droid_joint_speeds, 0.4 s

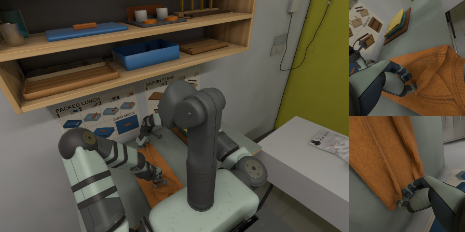R joints 112 -2 25 56 13 -34 -99, 664 -84 39, 36 -39 -85, 8 92 -39, 18, tips 13 24 105, 18 55 105, 3 54 105, -11 55 102. L joints 137 5 44 130 21 14 -23, 374 -10 53, -6 7 -100, -69 72 9, 18, tips 12 -24 105, 17 -54 105, 3 -55 105, -11 -55 102. Torso joints 664. Base. Camera -167 189 800, 72 -42 -55, -53 -84 -6

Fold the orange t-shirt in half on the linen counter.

[-0.07, 0.37, 0.22, 0.05, -0.29, -0.06, 0.03, 0.77, 0.000, 0.000, 0.000, 0.000, 0.000, 0.000, 0.000, 0.000, 0.000, 0.000, 0.000, 0.000, 0.05, -0.03, 0.05, -0.03, 0.02, -0.07, 0.06, 0.78, 0.000, 0.000, 0.000, 0.000, 0.000, 0.000, 0.000, 0.000, 0.000, 0.000, 0.000, 0.000, 0.000, 0.000, 0.000, 0.000]
